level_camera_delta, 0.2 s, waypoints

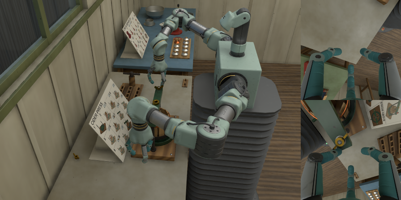R 29 933 1434, 0 100 -1, -43 1 90, 57, tips 0 -34 146, 33 19 146, -33 19 147. L -56 880 821, 0 100 0, 69 0 72, 53, tips 0 35 147, 30 -18 146, -30 -17 147. Base. Camera 1926, -1 60 80, 100 2 0

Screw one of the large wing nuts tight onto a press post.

R501501499500500500503t500495501i500500500m500500500 L500500500500500500501t500500500i500500500m500500500 B500500500
